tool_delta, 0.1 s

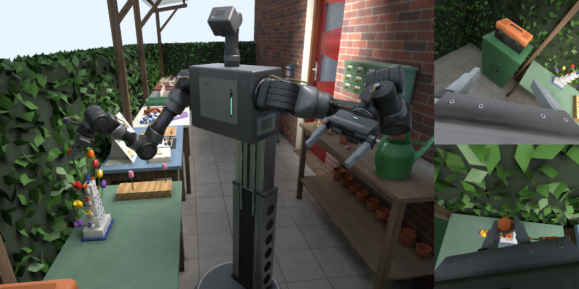R -621 447 1095, -64 77 -3, -35 -26 90, 30. L 273 272 655, -74 54 -40, -52 -10 85, 110. Base. Camera 890, -1 35 94, 100 2 0

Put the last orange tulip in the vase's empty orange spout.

R486485503500497500470 L500500500 B500500500
